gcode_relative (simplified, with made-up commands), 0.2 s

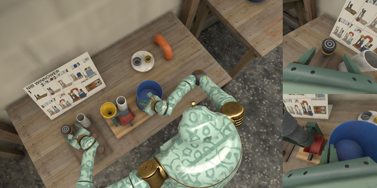R 450 36 158, 65 26 -72, 39 -92 1, 5. L 544 474 129, 74 31 -60, 39 -92 2, 90. Base. Camera 111 283 1495, 27 -19 -94, -57 -82 0

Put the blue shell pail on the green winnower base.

T1 G91 G1 X-0.1 Y-0.3 Z-7.1 A0.0 B0.0 C0.0 S0.4
